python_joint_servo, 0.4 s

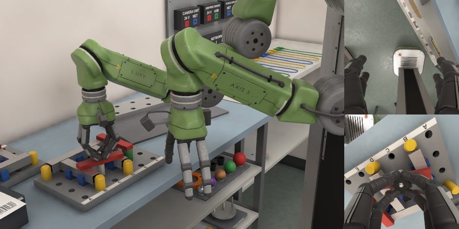R joints -4 11 22 84 111 158 107, 525 -170 86, 0 0 -100, 99 14 0, 0, tips 20 -9 145, 18 6 146, -18 9 145, -18 -5 146. L joints -17 -47 89 75 112 157 -141, 374 109 154, 0 0 -100, 0 -100 0, 126, tips 18 74 147, 18 -74 147, -18 -74 147, -18 74 147. Torso joints 784. Base. Camera 603 868 606, -24 -90 -38, -96 26 -2
right.servo_j([-0.063, 0.193, 0.381, 1.462, 1.939, 2.759, 1.865])
right.gripper.move(0.000)
right.move_thumb(0.020, -0.009, 0.145)
right.move_index(0.018, 0.006, 0.146)
right.move_middle(-0.018, 0.009, 0.145)
right.move_ring(-0.018, -0.005, 0.146)
left.servo_j([-0.294, -0.827, 1.545, 1.311, 1.950, 2.747, -2.468])
left.gripper.move(0.126)
left.move_thumb(0.018, 0.074, 0.147)
left.move_index(0.018, -0.074, 0.147)
left.move_middle(-0.018, -0.074, 0.147)
left.move_ring(-0.018, 0.074, 0.147)
torso.move(0.784)
base.move(0.000, 0.000, 0.000)

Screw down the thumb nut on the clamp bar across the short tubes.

right.servo_j([-0.065, 0.216, 0.334, 1.504, 1.884, 2.818, 2.146])
right.move_thumb(0.019, 0.000, 0.142)
right.move_index(0.018, -0.009, 0.138)
right.move_middle(-0.018, -0.007, 0.138)
right.move_ring(-0.018, 0.010, 0.137)
left.servo_j([-0.294, -0.832, 1.544, 1.318, 1.951, 2.746, -2.467])
